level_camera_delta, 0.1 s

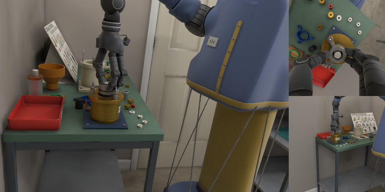R -99 257 831, 0 100 1, 69 0 -73, 41, tips 0 -31 176, 15 31 177, -15 33 178. Camera 400, 4 33 94, 99 -13 0

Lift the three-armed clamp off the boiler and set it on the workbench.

R501483500500500500486t500536484i500470490m500468489
